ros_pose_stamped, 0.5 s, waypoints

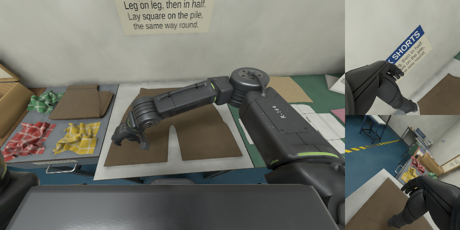R 285 165 905, 0 0 -100, -5 100 0, 67, tips 13 -1 105, 18 78 106, 3 79 105, -10 79 102, -24 80 90. L 573 18 1305, 0 0 -100, -100 0 0, 66, tips 13 0 105, 18 -78 106, 3 -79 105, -10 -79 102, -24 -80 90. Base. Head 0 56. Camera 124 -1 1335, 56 0 -83, 0 -100 0
right_pose: {position: {x: 0.2845, y: 0.1653, z: 0.9055}, orientation: {x: 0.026, y: -1.000, z: -0.002, w: 0.001}}
right_gripper: {position: 0.0665}
right_thumb: {thumb_x: 0.0127, thumb_y: -0.0006, thumb_z: 0.1046}
right_index: {index_x: 0.0176, index_y: 0.0776, index_z: 0.1056}
right_middle: {middle_x: 0.0034, middle_y: 0.0795, middle_z: 0.1053}
right_ring: {ring_x: -0.0105, ring_y: 0.0795, ring_z: 0.1022}
right_little: {little_x: -0.0236, little_y: 0.0797, little_z: 0.0898}
left_pose: {position: {x: 0.5732, y: 0.0175, z: 1.3046}, orientation: {x: 0.707, y: -0.708, z: -0.002, w: 0.000}}
left_gripper: {position: 0.0663}
left_thumb: {thumb_x: 0.0128, thumb_y: 0.0003, thumb_z: 0.1047}
left_index: {index_x: 0.0176, index_y: -0.0777, index_z: 0.1056}
left_middle: {middle_x: 0.0034, middle_y: -0.0794, middle_z: 0.1052}
left_ring: {ring_x: -0.0105, ring_y: -0.0793, ring_z: 0.1021}
left_little: {little_x: -0.0235, little_y: -0.0799, little_z: 0.0898}
base: {forward: 0.0000, left: 0.0000, turn_left: 0.000}
head: {pan: -0.003, tilt: 0.978}

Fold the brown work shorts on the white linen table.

right_pose: {position: {x: 0.2705, y: 0.2071, z: 0.8936}, orientation: {x: 0.025, y: -1.000, z: -0.002, w: 0.001}}
right_gripper: {position: 0.0406}
right_thumb: {thumb_x: 0.0132, thumb_y: 0.0208, thumb_z: 0.1031}
right_index: {index_x: 0.0176, index_y: 0.0650, index_z: 0.1051}
right_middle: {middle_x: 0.0034, middle_y: 0.0681, middle_z: 0.1048}
right_ring: {ring_x: -0.0104, ring_y: 0.0699, ring_z: 0.1022}
right_little: {little_x: -0.0232, little_y: 0.0725, little_z: 0.0917}
left_pose: {position: {x: 0.6006, y: 0.0764, z: 1.1964}, orientation: {x: 0.695, y: -0.719, z: 0.000, w: -0.002}}
left_gripper: {position: 0.0360}
left_thumb: {thumb_x: 0.0133, thumb_y: -0.0152, thumb_z: 0.1036}
left_index: {index_x: 0.0176, index_y: -0.0690, index_z: 0.1054}
left_middle: {middle_x: 0.0034, middle_y: -0.0726, middle_z: 0.1048}
left_ring: {ring_x: -0.0104, ring_y: -0.0750, ring_z: 0.1022}
left_little: {little_x: -0.0234, little_y: -0.0758, little_z: 0.0912}
base: {forward: 0.0000, left: -0.0001, turn_left: 0.000}
head: {pan: -0.005, tilt: 0.978}
